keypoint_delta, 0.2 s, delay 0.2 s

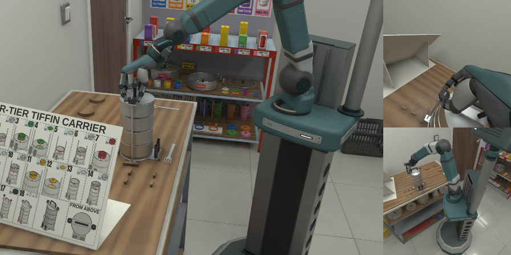R -151 475 1135, -4 95 -30, -99 0 14, 9, tips 6 31 123, 19 64 126, 6 45 63. Base. Camera 1620, 3 45 90, 100 -6 0

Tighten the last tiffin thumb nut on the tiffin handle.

R500500503507500498492500500t501495500i500505500m500500500 B500500500
